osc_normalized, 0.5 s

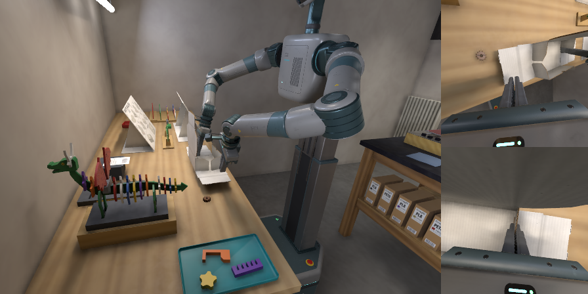R 548 -202 901, 27 12 -95, -3 -99 -13, 2. L 510 164 995, -1 -44 -90, -3 -90 44, 4. Base. Camera 786 983 1478, -28 -87 -40, -96 29 4

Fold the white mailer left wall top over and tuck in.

[0.000, 0.006, 0.003, 0.000, 0.000, 0.000, 1.00, 0.000, 0.106, -0.481, 0.081, -0.007, 0.001, 0.89, 0.000, 0.000, 0.000]
